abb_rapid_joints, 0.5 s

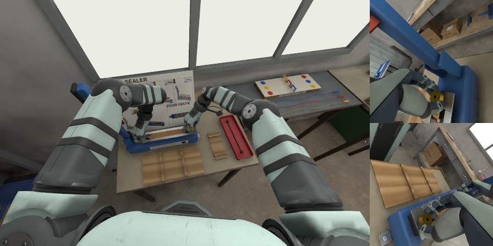R joints 88 -4 31 41 0 -68 -120, 522 -2 104, -1 0 -100, -64 77 1, 21, tips 12 24 104, 20 57 105, 6 57 105, -9 34 55. L joints 97 0 22 62 67 -58 114, 455 242 105, 0 1 -100, 92 -39 -1, 20, tips 13 -24 105, 20 -55 106, 6 -58 105, -8 -34 55. Torso joints 838. Base. Head 4 57. Camera 126 6 757, 54 4 -84, 7 -100 0
T_ROB_R: MoveAbsJ [88.3,-4.1,31.5,41.4,0.2,-67.8,-120.5], vmax, fine, tool0;
T_ROB_R: g_MoveTo 20.7;
T_ROB_R: Set_thumb [12.3,23.6,104.5];
T_ROB_R: Set_index [19.6,57.3,105.2];
T_ROB_R: Set_middle [5.5,56.5,105.2];
T_ROB_R: Set_ring [-8.6,33.8,55.3];
T_ROB_L: MoveAbsJ [97.1,0.2,21.5,61.7,67.2,-57.7,114.4], vmax, fine, tool0;
T_ROB_L: g_MoveTo 19.7;
T_ROB_L: Set_thumb [12.7,-24.0,104.8];
T_ROB_L: Set_index [19.9,-55.2,105.9];
T_ROB_L: Set_middle [5.5,-57.6,105.3];
T_ROB_L: Set_ring [-8.1,-33.6,55.1];
Set_torso [837.7];
Set_base [0.0,0.0,0.0];
Set_head [4.0,56.9];

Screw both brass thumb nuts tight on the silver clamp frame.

T_ROB_R: MoveAbsJ [94.1,13.9,46.9,75.8,11.2,-21.7,-95.9], vmax, fine, tool0;
T_ROB_R: g_MoveTo 3.1;
T_ROB_R: Set_thumb [14.0,34.3,101.1];
T_ROB_R: Set_index [18.8,51.5,103.7];
T_ROB_R: Set_middle [4.5,50.9,102.8];
T_ROB_R: Set_ring [-8.6,33.8,52.0];
T_ROB_L: MoveAbsJ [105.8,-4.9,19.7,86.3,58.2,-29.9,98.0], vmax, fine, tool0;
T_ROB_L: g_MoveTo 2.8;
T_ROB_L: Set_thumb [12.7,-37.1,100.3];
T_ROB_L: Set_index [19.4,-48.8,103.3];
T_ROB_L: Set_middle [4.5,-49.6,103.3];
T_ROB_L: Set_ring [-8.1,-33.6,51.8];
Set_base [0.0,-0.1,0.0];
